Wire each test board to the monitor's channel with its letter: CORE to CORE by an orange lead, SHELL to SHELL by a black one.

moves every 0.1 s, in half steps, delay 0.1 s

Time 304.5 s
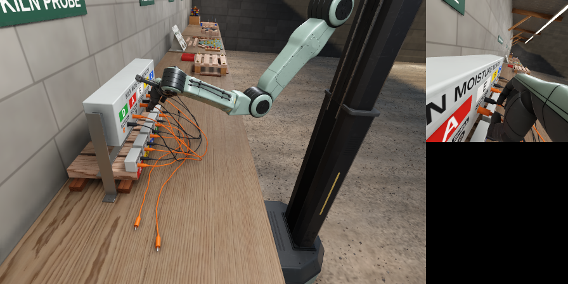C533 R446599471455586524501473596010t522536628i523577631m508552589r487548580e551587459

R526442563512476484500
R526448569514474482500
R526460573515472480500
R528474573515472480500
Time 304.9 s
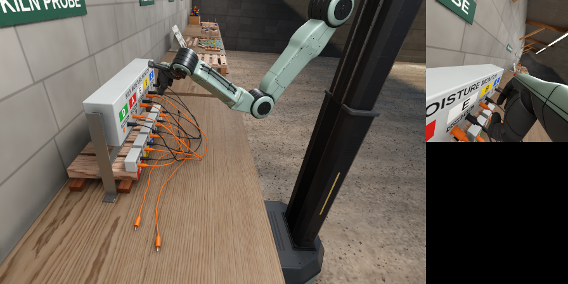C533 R452587484461589524481467592010t522536628i523577631m508552589r487548580e555591465

R530488573515472480500
R528498573517472480500
R528510573516472482500
R528520573514472482500
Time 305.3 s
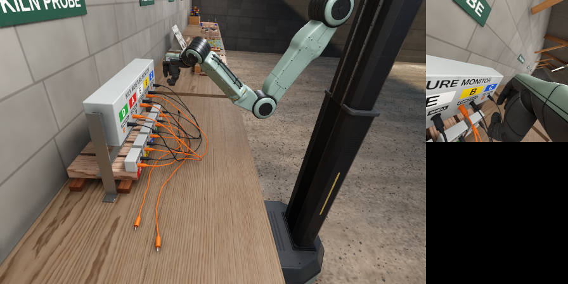C533 R459584501470592526456462581010t522536628i523577631m508552589r487548580e561595474

R526530573515472480500
R524536571515472480500
R522546571514472482500
R520552573514472482500
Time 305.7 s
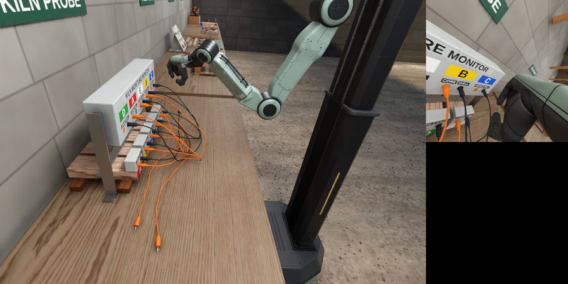C533 R465590517477593531434462565010t522536628i523577631m508552589r487548580e570600482

R518558572515472480500
R514564570515472480500
R510570570514472482500
R506572570514472482500
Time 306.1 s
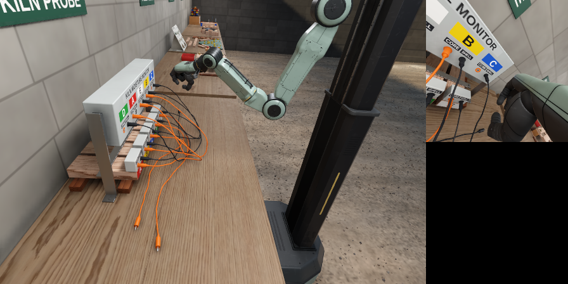C533 R469602533484592536416468544010t522536628i523577631m508552589r487548580e578602488

R502576572514472482500
R496576572514472482500
R490576572515472480500
R484576572515472480500
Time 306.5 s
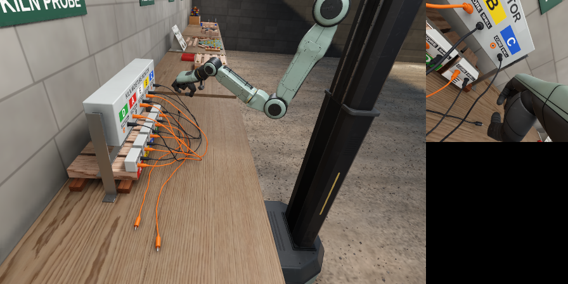C533 R470619549488589543405477522010t522536628i523577631m508552589r487548580e581603492

R476578569514472482500
R470574567512472482500
R470566563512474482500
R471554555512478486500
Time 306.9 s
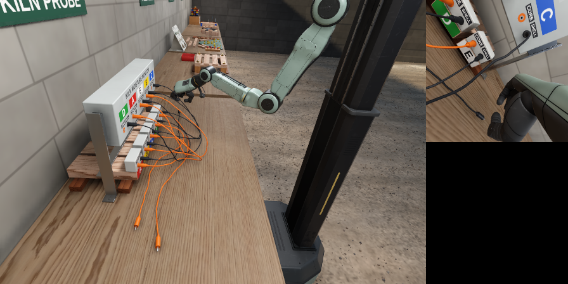C533 R466636565492586550400491499010t522536628i523577631m508552589r487548580e575600500

R477540539508484490500
R483524522504490494500
R492510508502494496500
hold
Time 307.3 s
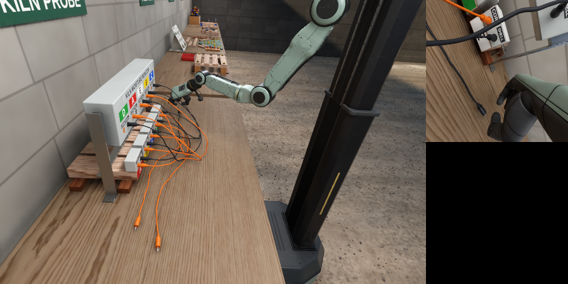C533 R461645575492583555401500486010t522536628i523577631m508552589r487548580e568596506

hold
R500500500
hold
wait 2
R500518500
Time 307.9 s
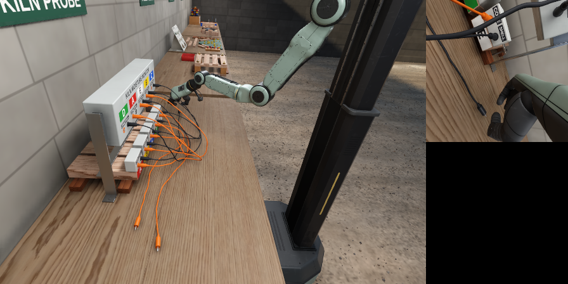C533 R460645575492583555401500485010t522536628i523577631m508552589r487548580e567595507

R500536500500498500500
R502548498500496500500
R502550500500496502500t500501500i500498500
R500540500t500504500i501495500
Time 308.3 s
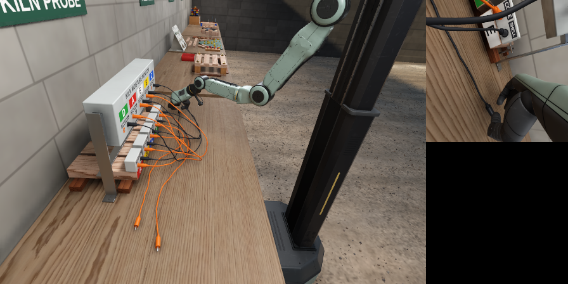C533 R460653575491583555401500484010t522536628i523577631m508552589r487548580e567595507

R500522500i501495500
R500508498i501495500
Rt500502500i500495500
R502506498i500495500
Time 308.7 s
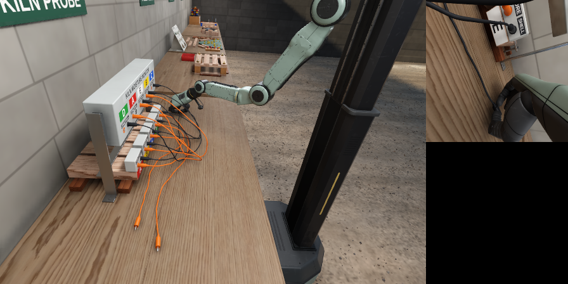C533 R460657575490583555401499483004t522540629i524572631m508552589r487548580e567595507

Rt500502500i500495500
Rt500499500i500499500
Rt501504498i501496498m500500499r500500499
Rt501509495i502491495m500500496r500500496
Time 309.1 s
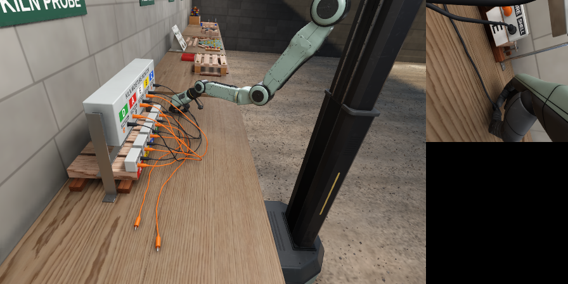C533 R460657575490583555401499483002t522540629i524570631m508552589r487548580e567595507

Rt502513493i503487493
Rt501511495i502488494m500500496r500500496
R502502498t501512495m500500496r500500497
R502498498t501511495r500500497
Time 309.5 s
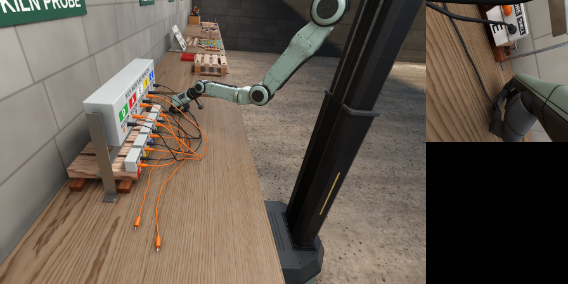C533 R460657575490583555401499483000t522541628i525569630m508552585r487548575e567595507

R504484498500498498500i502489495m500500496r500500497
R508470494500496500500t502507497i502492496m500500496r500501497
R522460483498490502500t501504499i501495498r500501497
R539460469496484500500t502504498i501495497m500500497r500501497
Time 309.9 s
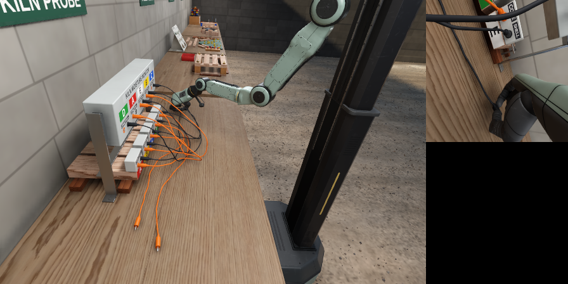C533 R462653574489583554402499481000t522541628i525569631m508552580r487549571e568596507

R555462455494476502500t501506498i500494497m500501497r500501497
R567466446492470502500t501507497i501493496r500501498
R576472440490466502500t501508496m500501498r500502499
R578478438490466502500t501509495i502492495r500502499
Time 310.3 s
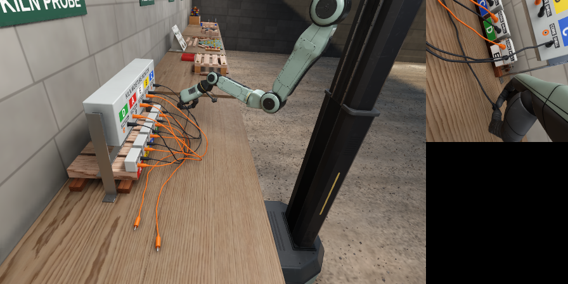C533 R474645563477585547408497462001t522541629i524569631m508553576r487550568e580601501

R578486436492468502500t501510495i502491495
R578492436492468502500
R578496436492468502500
R578500434492470502500
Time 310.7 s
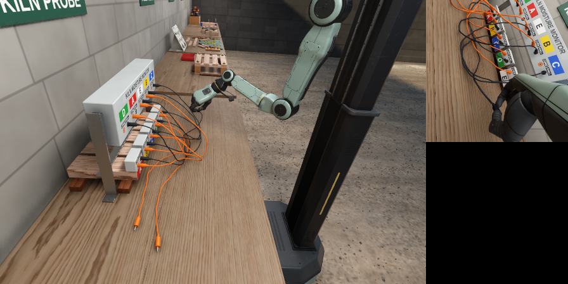C533 R491642548465587535420492440001t522541628i525569631m508554576r487552567e593605494

R574502430492472502500
R568502428492472502500
R560502422494470502500
R550502417494470502500
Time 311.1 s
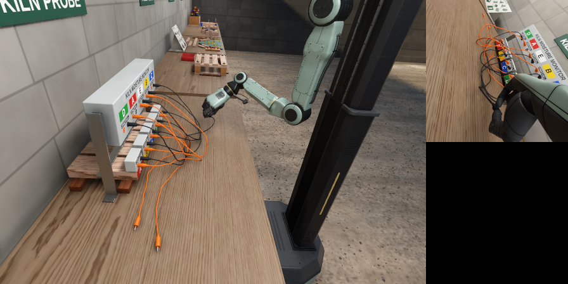C533 R506642532456587522435487425001t522541628i525569631m508554576r487552567e604606484

R540502413494472502500
R530502409494472502500
R521500405492470504500
R511500402492468504500
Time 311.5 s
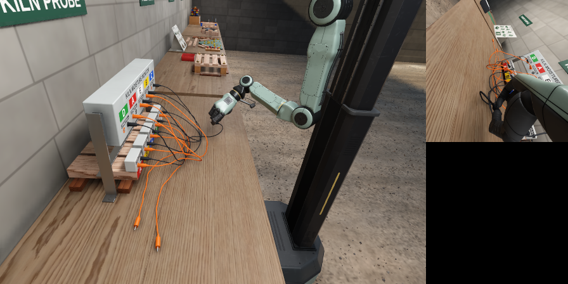C533 R514642512451587509453483413001t522541628i525569631m508554576r487552567e612606476

R505502402494468504500
R501502404494468506500
R496498408494470506500
R488492414494472504500
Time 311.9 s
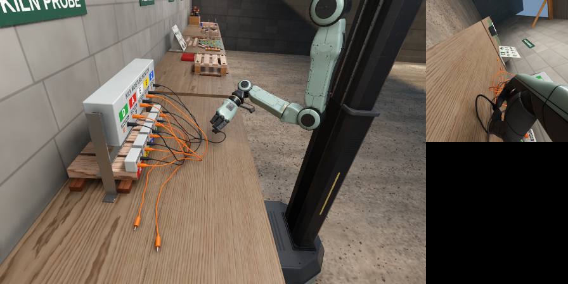C533 R514642490447585494475478406001t522541628i525569631m508554576r487552567e617606474

R470480429494478504500
R449468445494484504500
R433456460496490502500
R423446470498494500500
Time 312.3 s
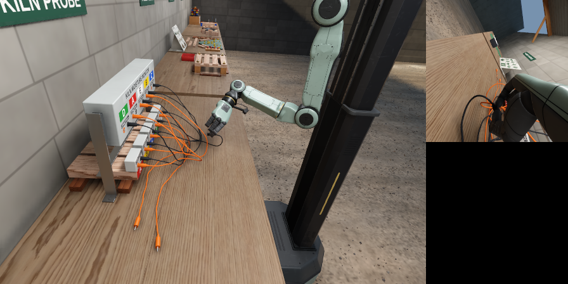C533 R506636475447583484490475404001t522541628i525569631m508554576r487552567e614606478

R421440476498496500500
R423440476498496502500
R427438474
R429438474498498502500
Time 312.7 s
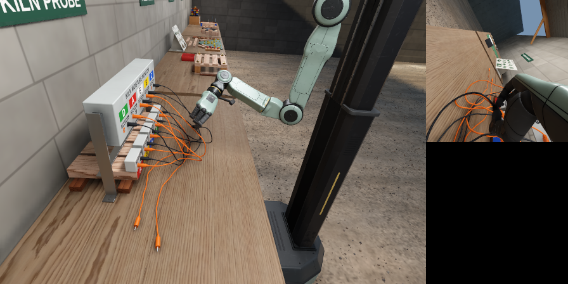C533 R489623469447583482493475404001t522541628i525569631m508554576r487552567e598606485

R429438472498496502500
R429438470498496502500t502508497i501492496
R429442468498496502500t503507497i501493496
R429448468498496502500t502508497i501492496
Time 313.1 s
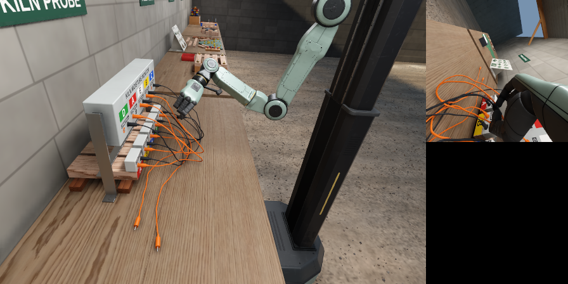C533 R474610463447583480496474404001t522541628i525569631m508554576r487552567e580603488

R427456466498496502500t502507497i501493496
R425464466500496502500t501508496i501492496
R425478470500496502500t502510495i502491495
R431490474
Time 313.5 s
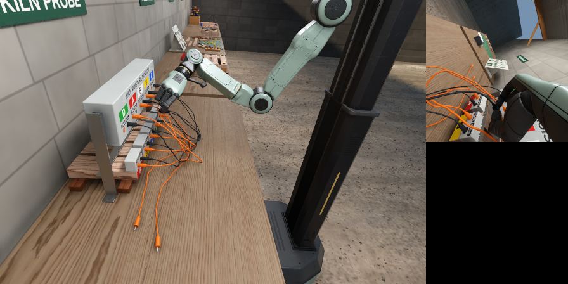C533 R457601455448582478499473404001t523541629i524568631m508554576r487552567e562596488

R442502482498498502500t502511495i502490495
R456510493
R474510497
R486508500500500502500
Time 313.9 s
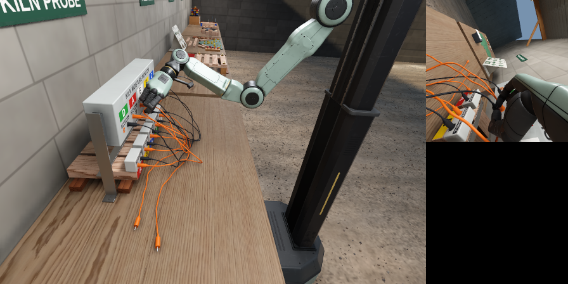C533 R445602452448582476501472404001t523541629i525568631m508554576r487552567e551590488

R494504500t501510496i501491496
Rt500507497i501494497
Rt500506498i501495498
Ri501494497
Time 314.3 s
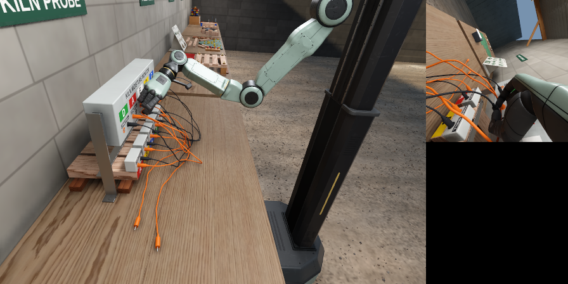C533 R444603452447582476501472404001t523541629i524568631m508554576r487552567e550589488

hold
hold
hold
hold
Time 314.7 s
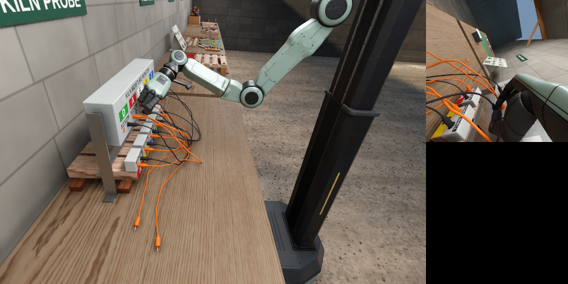C533 R444603452447582476501472404001t522541629i524568631m508554576r487552567e550589488

R496502500500502508500t500507497
R494502498502504514500t501508496i502493496
R492502498
R488500500i501492496
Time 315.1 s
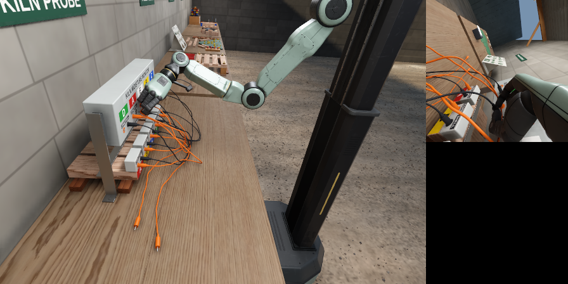C533 R443603452442578478501473404001t522541629i525568631m508554576r487552567e552591487

R486500500
R488500500
R492500500
hold
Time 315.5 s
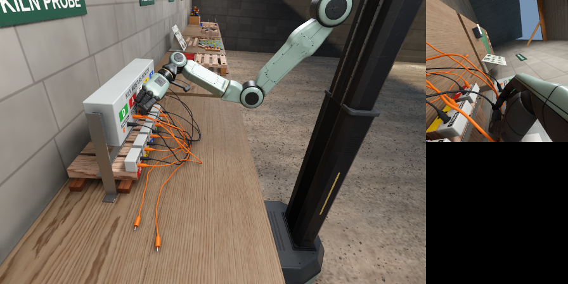C533 R440603452442578478501473404001t523541629i524568631m508554576r487552567e551590487

Rt501510496i502491495
Rt500508497i501492496
Rt500509496
Rt500510496i502490495
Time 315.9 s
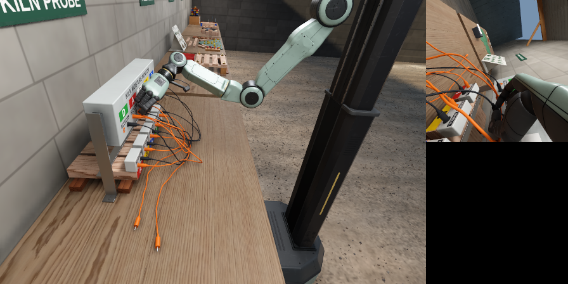C533 R440603452442578478501473404001t523541629i524568631m508554576r487552567e550589487

Rt501512495i502489494
Rt501513494i502488493
Rt501515493i503486492
Rt501516492i503485491
Rt502520489i504482488
